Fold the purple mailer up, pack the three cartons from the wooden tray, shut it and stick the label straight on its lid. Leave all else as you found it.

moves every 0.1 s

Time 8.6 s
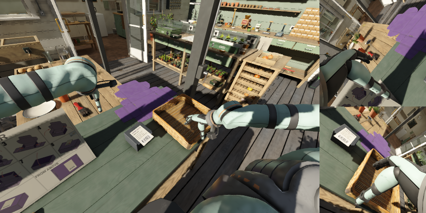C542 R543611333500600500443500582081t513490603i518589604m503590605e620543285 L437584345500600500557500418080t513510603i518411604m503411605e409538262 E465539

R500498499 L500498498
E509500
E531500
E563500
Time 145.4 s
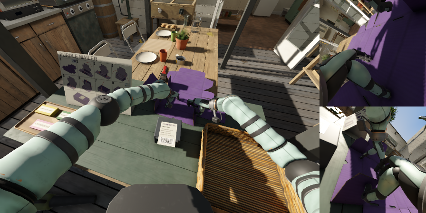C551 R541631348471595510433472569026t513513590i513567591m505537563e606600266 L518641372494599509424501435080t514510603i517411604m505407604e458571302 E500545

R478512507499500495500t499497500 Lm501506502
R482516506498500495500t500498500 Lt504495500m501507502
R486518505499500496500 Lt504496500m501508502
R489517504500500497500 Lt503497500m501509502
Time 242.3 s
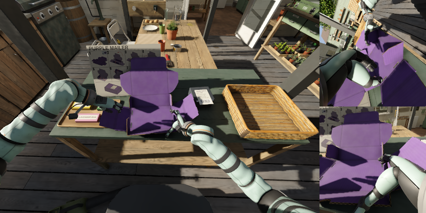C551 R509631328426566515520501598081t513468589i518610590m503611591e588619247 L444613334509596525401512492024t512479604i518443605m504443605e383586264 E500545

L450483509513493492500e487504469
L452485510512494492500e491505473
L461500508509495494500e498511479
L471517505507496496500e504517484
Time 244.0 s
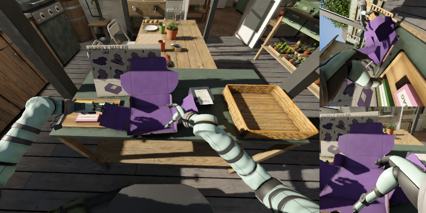C551 R508616330429569511514498599081t513480598i518596600m504596602e588616256 L422622339517589543404525486030t512482604i518440605m504440605e383596248 E500545

R497491505504487491500t500504502i500495503m500495503
R498495504505485490500t500504502i500495502m500496502
R497496504505485490500t500506503
R496496505505485490500t500504502i500498500m500499500
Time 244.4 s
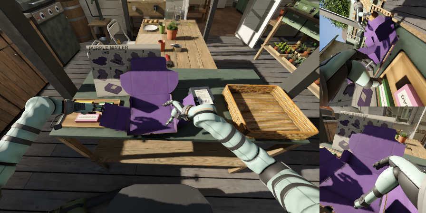C551 R506615332439579502491491599081t513486601i517587605m504591605e592609266 L422622339517589543404525486030t512482604i518439605m504440605e382596248 E500545

R496497506505485490500t500503501i500496501m500496501
R496497506505486490500t500500501i500503499m500499500
R495497506504486490500t500504501i500502499
R495498506504485490500t500501501i500506498m500501500
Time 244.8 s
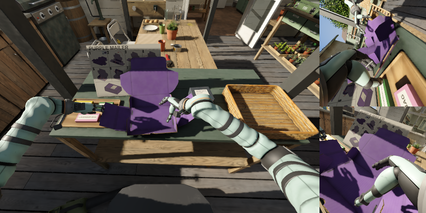C551 R504615335452588496468487594081t513489603i517585606m504589605e594601276 L422622339517589543404525486030t512482604i518439605m504440605e382596248 E500545

R495498506505485490500t500502501
R495498505505486490500
R495498505505486490500
R495498506505485490500
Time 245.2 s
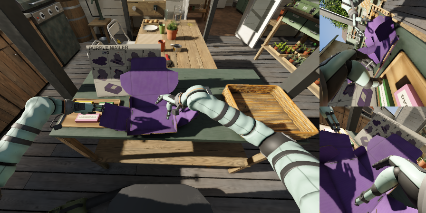C551 R502615337466594494448487585081t513489603i517586605m504590605e592593284 L422622339517589543404525486030t512482604i518439605m504440605e382596248 E500545

R495499506504485490500
R495499505504486490500
R495499504505486490500
R495500503505485490500
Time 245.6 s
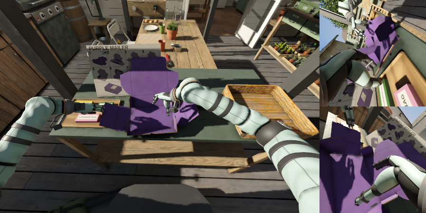C551 R500615340482598495429491570081t513490603i517586605m504590605e588587290 L422622339517589543404525486030t512482604i518439605m504440605e382596248 E500545

R496501503505485490500
R497502502505486490500
R496504502504487490500
R495518504503492494500
